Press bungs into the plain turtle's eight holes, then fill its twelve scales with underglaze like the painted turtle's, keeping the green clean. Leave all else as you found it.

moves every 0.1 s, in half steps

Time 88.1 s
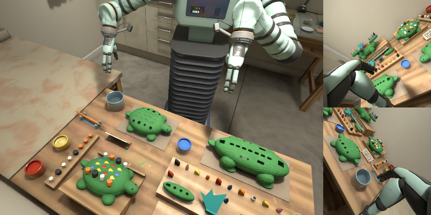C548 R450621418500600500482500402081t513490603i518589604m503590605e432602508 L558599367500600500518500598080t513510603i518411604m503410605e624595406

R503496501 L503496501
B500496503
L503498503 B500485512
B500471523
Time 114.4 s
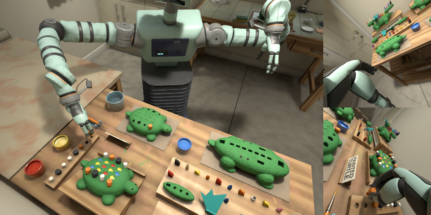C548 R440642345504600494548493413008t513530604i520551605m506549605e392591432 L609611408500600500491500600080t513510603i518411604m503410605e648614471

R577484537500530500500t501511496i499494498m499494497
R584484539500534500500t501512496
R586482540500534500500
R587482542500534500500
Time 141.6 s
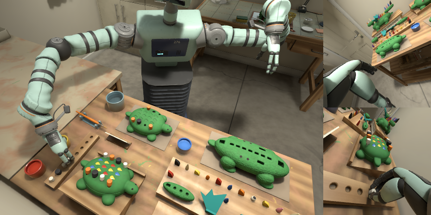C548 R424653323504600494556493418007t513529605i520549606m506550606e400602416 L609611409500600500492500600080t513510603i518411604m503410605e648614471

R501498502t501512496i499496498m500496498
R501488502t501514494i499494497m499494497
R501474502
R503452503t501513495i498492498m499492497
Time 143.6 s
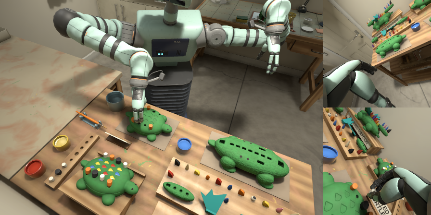C548 R487635355498600493486492401004t513531604i520548606m505549605e422573410 L609611408500600500491500600080t513510603i518411604m503410605e648614471

R525506516499510498500
R509502510
hold
R498498501
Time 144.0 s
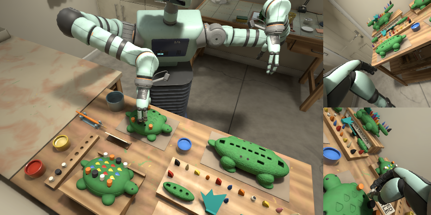C548 R489636357499600493483492402004t513531604i520548606m505549605e426572409 L609611408500600500492500600080t513510603i518411604m503410605e648614471

hold
hold
R498504501497500497500
R496512501495500495500
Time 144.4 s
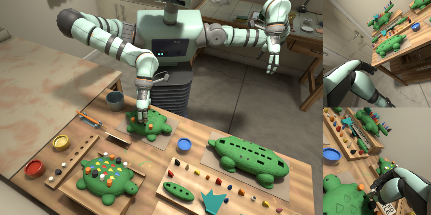C548 R489637356500600491483491402004t513531604i520548606m505549605e426572408 L609611408500600500491500600080t513510603i518411604m503410605e648614471

R496512501
R498508501498500499500
R498508501
R499510502
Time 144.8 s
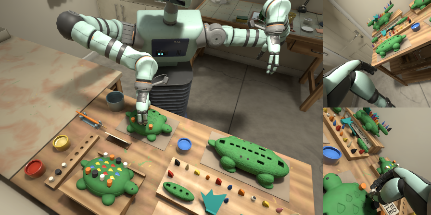C548 R489640356501599490483490402004t513531604i520548606m505549605e425574408 L609611408500600500492500600080t513510603i518411604m503410605e648614471

R499510502
R499510502
R499510502
R499512502
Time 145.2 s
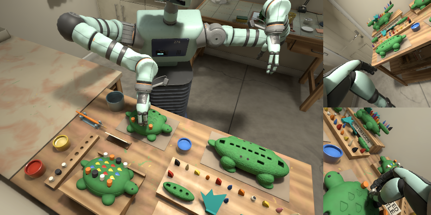C548 R489642356501599489483490402004t513532604i520548606m505549605e426575407 L609611409500600500491500600080t513510603i518411604m503410605e648614471

R498510501
hold
hold
R497510503t501515495i498491496
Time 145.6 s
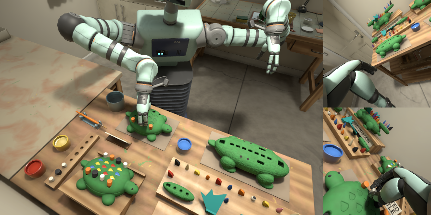C548 R489642356501599489483490402004t513532604i520548606m505549604e426575407 L609611409500600500492500600080t513510603i518411604m503410605e648614471

R497516503t501519492i498489495m500491496
R497520503t501520492
R497520503t502520492i498489495m500490496
hold
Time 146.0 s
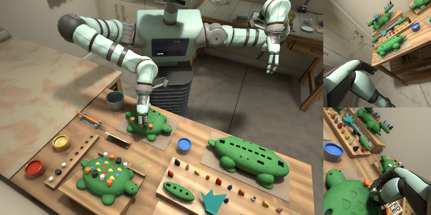C548 R489644357501599489483489402003t512533604i520547605m505550605e426576406 L609611409500600500492500600080t513510603i518411604m503410605e648614471

Rt502516494i498493497m500492497
R498506501t501505498i499497499m500497499
R498500501t500499500i499500500m500500499
R498498501t500498500i500501500m500501500
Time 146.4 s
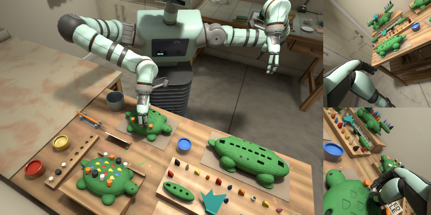C548 R489644356501599490483490402006t512531604i520549605m505550605e426576406 L609611408500600500492500600080t513510603i518411604m503410605e648614471

R498496501t500498500m500502500
Rt500498500i500502500m500502500
R497492503t500494500i500506500m500506500
R497482503t501492500i500506500m500506500
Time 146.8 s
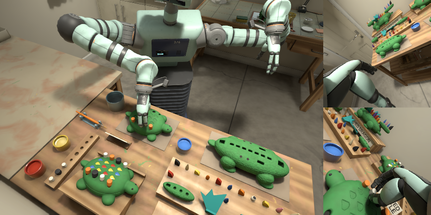C548 R489643356501599490483490402014t512527604i520552605m505555605e426576407 L609611408500600500491500600080t513510603i518411604m503410605e648614471

R499472504502500499500t501494500m500503500
R501474512511500501500t501497500
R502484520519500503500
R500498516515500502500
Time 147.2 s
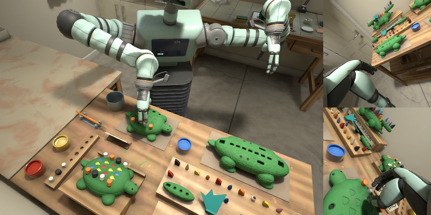C548 R490639359500600499483499401021t513522604i520556605m505556605e426573408 L609611408500600500491500600080t513510603i518411604m503410605e648614471

R500510506
R496520501
R494522500
R492520500m500501501
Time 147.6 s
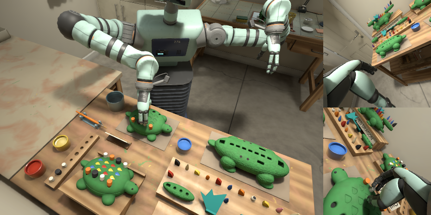C548 R490641359500600499483499401020t513522604i520555604m505555604e426574407 L609611409500600500491500600080t513510603i518411604m503410605e648614471

Ri500502501
hold
Rm500502502
R494516502i500504502
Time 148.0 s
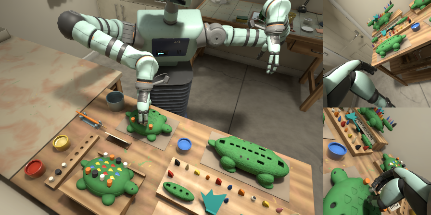C548 R490641359500600498483498401019t513522604i520554604m505554604e426574407 L609611409500600500491500600080t513510603i518411604m503410605e648614471

R495506504m500503502
R497496505i500505502m500504502e507490502
R497486503
R494476500i499505501
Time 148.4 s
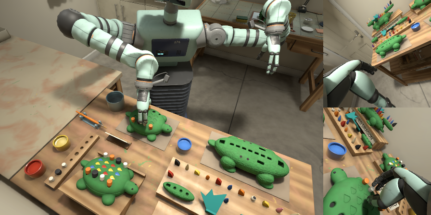C548 R489639359500600500483500401023t513522604i520558606m505558606e426572408 L609611408500600500492500600080t513510603i518411604m503410605e648614471

R481474493500494500500i500500499m500499500
R467478484500486500500i500498499
R444482470498478499500m500499499
R423484455498472499500
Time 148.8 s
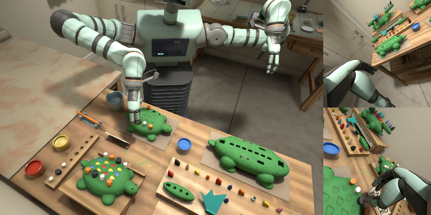C548 R480635354500600499496499400022t513522604i520557605m505556605e418574412 L609611409500600500492500600080t513510603i518411604m503410605e648614471

R413488449498468499500
R411490448498464499500
R411494448496464501500
R411496448496464501500
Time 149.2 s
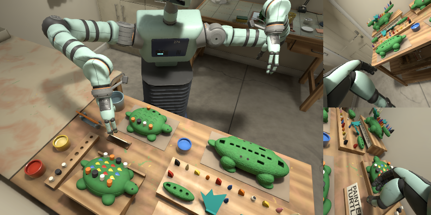C548 R461634342501600498523498403022t513522604i520557605m505557605e404582419 L609610408500600500492500600080t513510603i518411604m503410605e648614471

R411498448496464499500
R410500446496464499500
R410504446496464501500
R413512448496464501500
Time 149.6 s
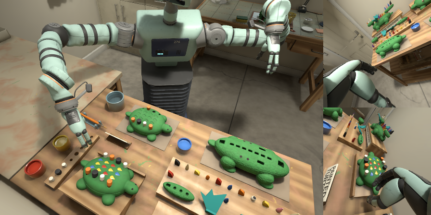C548 R441634329503600497548496412022t513522604i520557605m505557605e400590420 L609611408500600500492500600080t513510603i518411604m503410605e648614471

R416524451496464501500
R418534452496466501500
R430538459496472501500
R448538469496478501500
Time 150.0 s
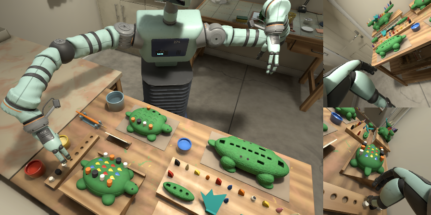C548 R424643319505600496567494426022t513522604i520557605m505557605e406601411 L609611408500600500492500600080t513510603i518411604m503410605e648614471

R469532484498488501500
R486524496498496501500e521532478
R496512501
hold
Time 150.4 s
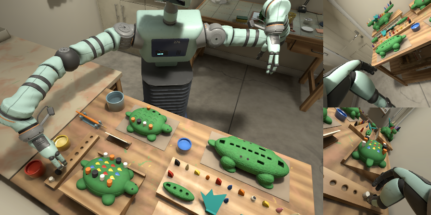C548 R421648317505600495570493429022t513522604i520557605m505557605e410607406 L609611408500600500492500600080t513510603i518411604m503410605e648614471

hold
hold
R501508504t500504500i500495500m500495500
R501518504
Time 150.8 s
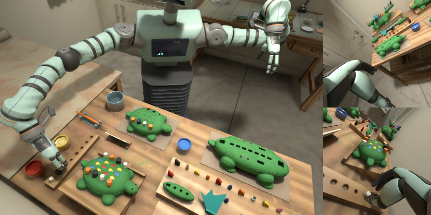C548 R421649317505600495570493429018t513524604i520554605m505554605e410607406 L609611408500600500492500600080t513510603i518411604m503410605e648614471

R501522504t500504500i500495500m500495500
R501520504t500504500i500495500m500495500
R501512504i500495500m500495500e506518492
Rt500503500i500495500m500495500
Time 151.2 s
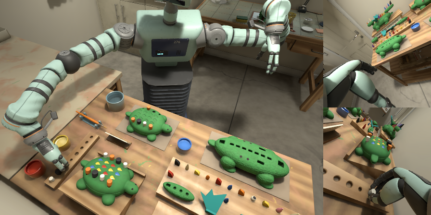C548 R421653317505600495570493429008t513528604i520549606m505548605e410610406 L609611408500600500492500600080t513510603i518411604m503410605e648614471

Rt500504500i500494500m500495500
R501494504t500501500i500499500m500499500
R501486504t500506498i499497498m500498498
R501474504t501512496i498496497m500496497
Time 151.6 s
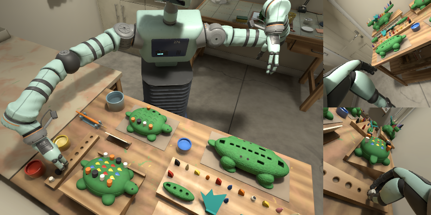C548 R421652317505600495570493429006t513528604i520547605m505547605e410610407 L609611408500600500492500600080t513510603i518411604m503410605e648614471

R504452507t501514495i498494497m500495497e503490497
R511434511500502500500
R529432523500508500500i499493498m499494497
R547438535500514500500
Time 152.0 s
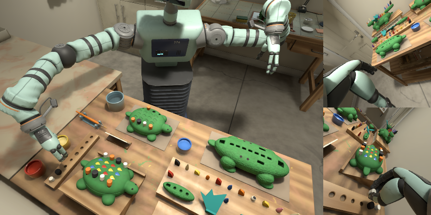C548 R426639320504600495567493426005t513530604i520547605m505547605e406605410 L609611408500600500492500600080t513510603i518411604m503410605e648614471

R565450546500518500500
R577460553502520499500
R582472556501520498500
R585484557499522498500
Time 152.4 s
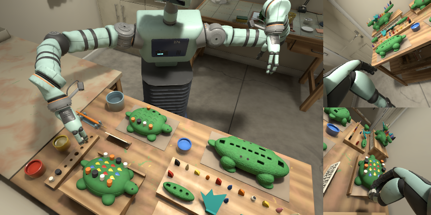C548 R443632331503600494554493416005t513530604i520547605m505547605e399598419 L609611408500600500492500600080t513510603i518411604m503410605e648614471

R585492559500522500500
R585494559501522498500
R585496557501524498500
R585498557502524499500e519478486
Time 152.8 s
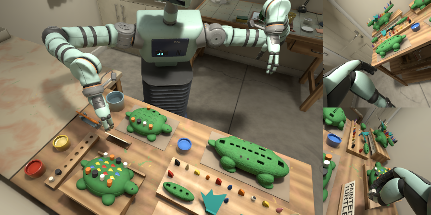C548 R462631344502600493538493408005t513530604i520547605m505547605e398593421 L609611408500600500491500600080t513510603i518411604m503410605e648614471

R585498559502522499500
R585498559501522498500
R585498557501524498500
R585500557500524500500
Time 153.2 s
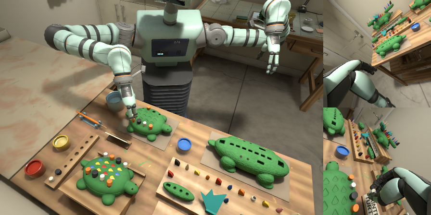C548 R481631357501600493522493403005t513530604i520547605m505547605e405588415 L609611408500600500491500600080t513510603i518411604m503410605e648614471

R585504557500524500500
R582508556501524498500
R572512550501520498500
R560514544500516500500
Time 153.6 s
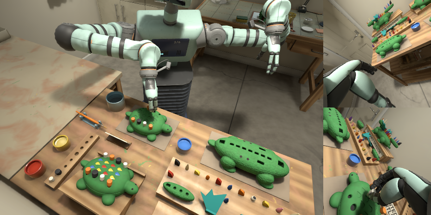C548 R498634368500600493506493400005t513530604i520547605m505547605e421583405 L609611408500600500491500600080t513510603i518411604m503410605e648614471

R542510530500512500500
R524506518501508498500
R507502510
R499498504
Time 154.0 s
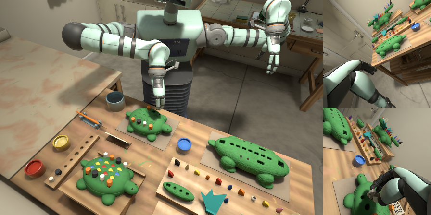C548 R503636371500600493501493400005t513530604i520547605m505547605e429581402 L609611408500600500492500600080t513510603i518411604m503410605e648614471

R499496502500500500500
hold
R498498501
R498504499502500499500
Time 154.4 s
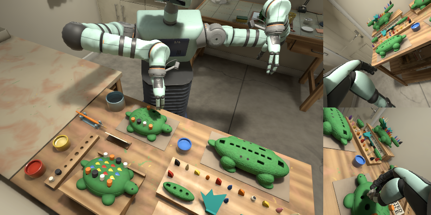C548 R503636371500600493501493400005t513530604i520547605m505547605e429581402 L609611408500600500492500600080t513510603i518411604m503410605e648614471

R498512499504500499500
R498518501
R499518502
R499516502
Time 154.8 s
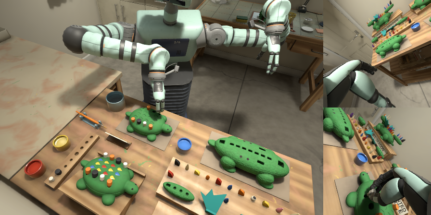C548 R503640371500600495501495400005t513530604i520547605m505547605e429583401 L609611408500600500492500600080t513510603i518411604m503410605e648614471

R497512503
R496510501
R498510501
R499510502
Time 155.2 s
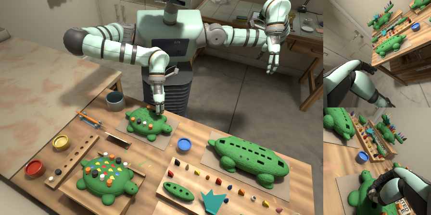C548 R503643371500600495501495400004t513530604i520547605m505547605e429585401 L609611408500600500492500600080t513510603i518411604m503410605e648614471

R499510502
hold
hold
R497510503t502514495i498491496m500493497
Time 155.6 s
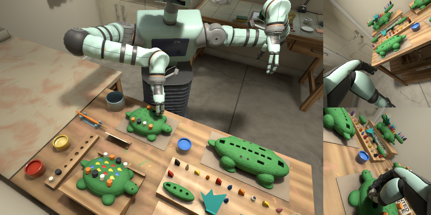C548 R503644371500600495501495400004t513530604i520547605m505547605e430585400 L609611409500600500492500600080t513510603i518411604m503410605e648614471

R497514505t502518493i497489495m500491496
R497518505t502519492
R499520504
hold
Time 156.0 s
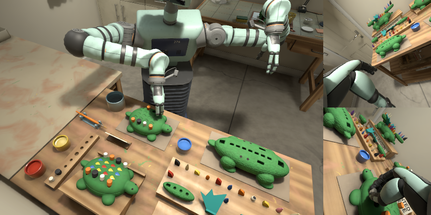C548 R503645371500600494501494400004t512531603i520547605m505547605e430586400 L609611409500600500492500600080t513510603i518411604m503410605e648614471

Rt502514495i499492497m500492497
R499506502t501505499i500497499m500497499
R499500502t500499500i500501500m500501500
R499498502t500498500
R499496504t500498500i499502500m500502500
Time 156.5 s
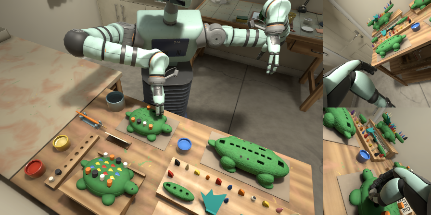C548 R503645371500600495501495400007t512529604i520548605m505548605e430586400 L609611408500600500492500600080t513510603i518411604m503410605e648614471

R499494504t500498500i499502500m500503500
R499492502t500495500i500507500m500507500
R499482502i500508499m500507500
R497472505i500506500
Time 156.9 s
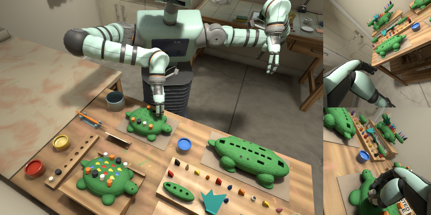C548 R503643371500600495501495400017t512525604i520554605m505554605e429585401 L609611408500600500491500600080t513510603i518411604m503410605e648614471

R498474515506500500500m501502500
R496484524511500501500t501499501i500500501
R497498518
R498510507502500499500
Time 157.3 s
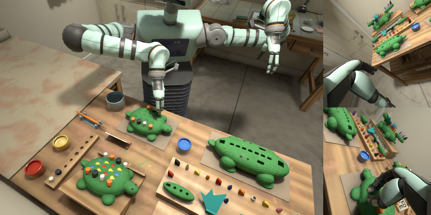C548 R503640375499600500501500400021t513523604i520556606m505557605e429582402 L609611409500600500492500600080t513510603i518411604m503410605e648614471

R496520499
R493522498
R492520500
Ri500502501m500500501
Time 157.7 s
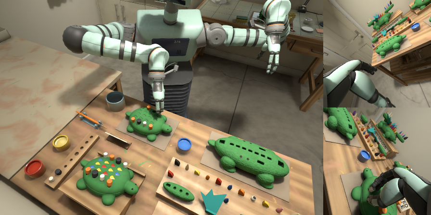C548 R503642374500600498501498400020t513523605i520554605m506556605e429584401 L609611409500600500491500600080t513510603i518411604m503410605e648614471

Ri500503501
hold
hold
R497508505i501505501
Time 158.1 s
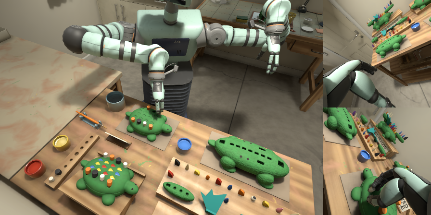C548 R503642374500600498501498400019t513523605i520554605m506555605e428584401 L609611409500600500491500600080t513510603i518411604m503410605e648614471

R498496507t500497500i501508501m500503501
R497486505i501508501m499503501
R496476499i500506501m499503501
R483470490500498500500i499500500m500501500
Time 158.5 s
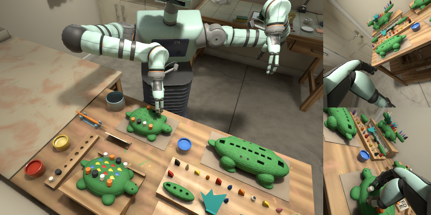C548 R502640374500600500501500400027t513520605i521562606m505559606e428582402 L609611408500600500492500600080t513510603i518411604m503410605e648614471

R466474481500494500500i499497500
R444478464500488500500
R427482448498486499500
R417486440498484499500
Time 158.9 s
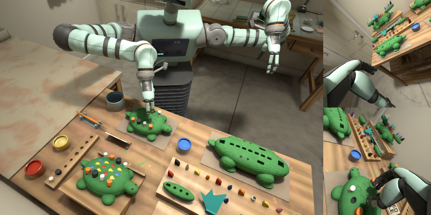C548 R491635366500600499508499400026t513520605i520559606m505559606e416585408 L609611408500600500492500600080t513510603i518411604m503410605e648614471

R415488441498482499500
R415492441498482499500
R414496439498484501500
R414498439496484501500e466516528
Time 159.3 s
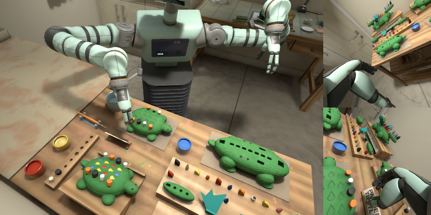C548 R473633352501600499522498402026t513520605i520559606m505559606e403591416 L609611409500600500492500600080t513510603i518411604m503410605e648614471

R414500439496482501500e475514522
R414498439496482501500
R414498439498482499500
R414498439498482499500
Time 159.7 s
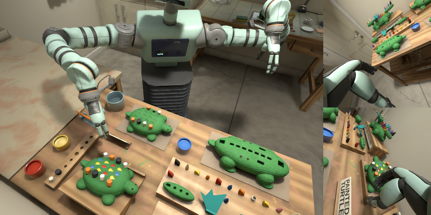C548 R454634338502600497535497406026t513520605i520559606m505559606e399594420 L609611408500600500492500600080t513510603i518411604m503410605e648614471

R414498439496482501500
R415504441496484501500
R417512440496484501500
R419522440496484501500
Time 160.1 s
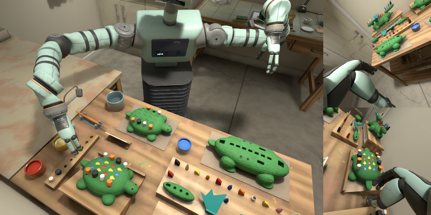C548 R434635323503600496547495412026t513520605i520559606m505559606e401600415 L609611408500600500492500600080t513510603i518411604m503410605e648614471

R424534444496484501500
R435540454496486501500
R449540465499488502500
R472534481
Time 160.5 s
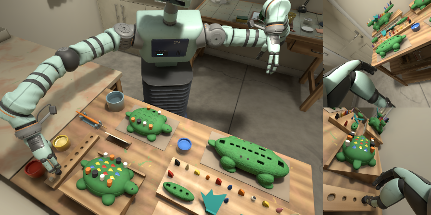C548 R419644312505600495556493417026t513520605i520559606m505559606e412608405 L609611408500600500491500600080t513510603i518411604m503410605e648614471

R493526496499498502500
R499512502
hold
hold
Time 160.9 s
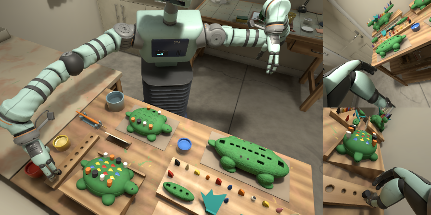C548 R418648311504600494556493418026t513520605i520559606m505559606e414610403 L609610408500600500492500600080t513510603i518411604m503410605e648614471

hold
hold
hold
hold
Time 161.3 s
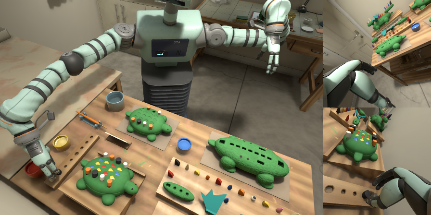C548 R418648311504600494556493418026t513520605i520559606m505559606e415610403 L609611408500600500492500600080t513510603i518411604m503410605e648614471

R502496506
hold
hold
R501508504t500503500i500496500m500497500
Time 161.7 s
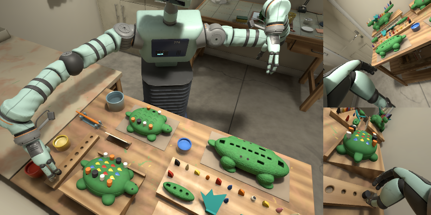C548 R418648311504600494556493418026t513520605i520559606m505559606e414610403 L609611408500600500492500600080t513510603i518411604m503410605e648614471

R503520503t500505500i500493500m500494500
R503524503t500505500
R501522504t500505500i500493500m500494500
R502512506t500505500i500493500m500494500
